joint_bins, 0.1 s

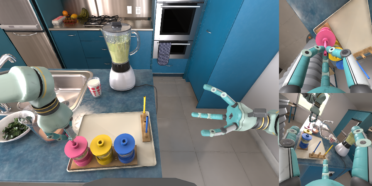R joints 4 49 6 116 153 -74 48, 393 -210 292, 21 98 0, 98 -21 0, 142, tips 0 -82 146, 71 41 147, -71 41 146. L joints 80 58 -73 135 135 -124 -61, 352 254 208, -1 0 -100, 100 -1 -1, 4, tips 0 10 146, 9 -5 147, -9 -5 147. Torso joints 503. Base. Head 0 43. Camera 108 0 643, 73 0 -68, 0 -100 0

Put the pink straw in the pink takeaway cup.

128 128 128 128 128 128 128 255 128 128 128 128 128 128 128 128 128 126 128 128 128 125 129 127 0 128 128 128 128 128 128 128 128 128 128 128 128 128 128 128
